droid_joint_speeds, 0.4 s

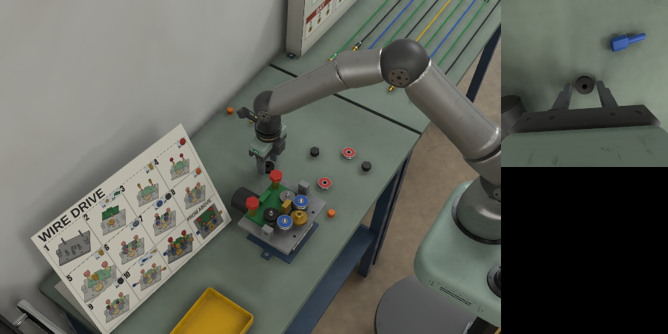R joints -15 43 0 90 0 47 16, 595 149 22, 0 0 -100, -1 -100 0, 49. Torso joints 482. Base. Camera 43 991 1249, 37 -51 -78, -82 -58 -1

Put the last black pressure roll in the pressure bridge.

[0.00, 0.02, 0.00, 0.00, 0.00, -0.02, 0.00, 0.56, 0.000, 0.000, 0.000, 0.000]
